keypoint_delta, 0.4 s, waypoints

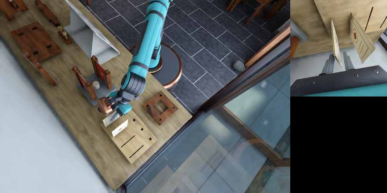R -77 764 234, -44 81 -38, 67 2 -74, 28. Camera 919, 11 90 41, 99 -12 0

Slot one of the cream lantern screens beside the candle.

R500501501518500478481499519
